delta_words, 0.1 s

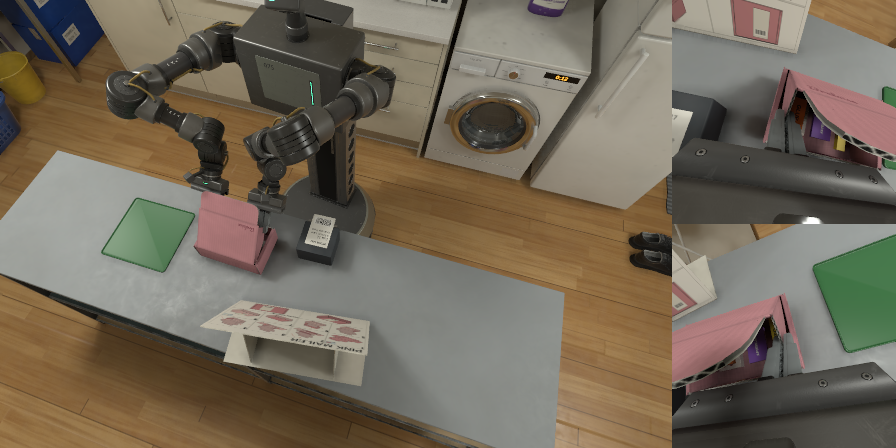R -446 1134 658, -21 76 -62, -93 5 37, 2. L -258 1135 596, -21 77 -61, -96 -5 27, 2. Base. Camera 1261, -2 88 47, 100 2 0

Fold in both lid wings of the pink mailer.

R right 1 down 6 away 3 tipnear 2 tipleft 1 close 1 L right 2 down 5 away 2 tipnear 3 tipleft 1 close 2 B500500500
